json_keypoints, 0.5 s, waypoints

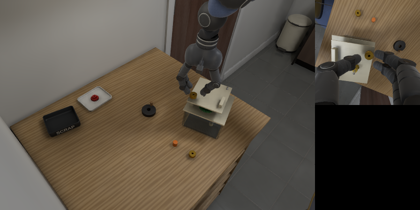R 640 -117 195, 0 1 -100, 95 33 1, 30, tips 0 -27 177, 15 26 179, -15 26 178. Base. Camera 386 428 754, 41 -53 -74, -77 -63 3
{"arm": {"points": [639.4, -118.1, 315.4, 616.3, -125.3, 195.2, 663.8, -108.8, 195.6], "thumb": [0.0, -27.1, 176.6], "index": [15.2, 25.7, 178.5], "middle": [-15.2, 25.7, 177.9]}, "base": [0.0, 0.0, 0.000]}

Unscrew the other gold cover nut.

{"arm": {"points": [639.1, -117.6, 294.4, 615.8, -124.8, 174.3, 663.4, -108.3, 174.6], "thumb": [0.0, -27.2, 176.6], "index": [15.2, 26.2, 178.5], "middle": [-15.2, 25.8, 177.9]}}
